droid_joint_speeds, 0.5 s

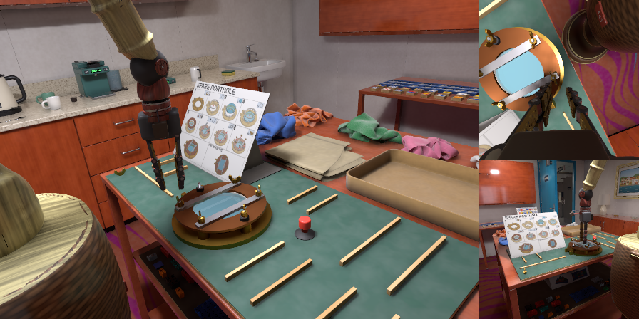R joints -18 -3 42 116 -1 26 134, 393 116 128, 0 -1 -100, -91 42 -1, 32. Torso joints 256. Base. Camera 109 -586 487, 53 75 -40, 79 -61 -8

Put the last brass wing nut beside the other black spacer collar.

[-0.55, 0.17, -0.08, -0.23, 0.01, 0.14, -0.57, 0.79, 0.000, 0.000, 0.000, 0.000]
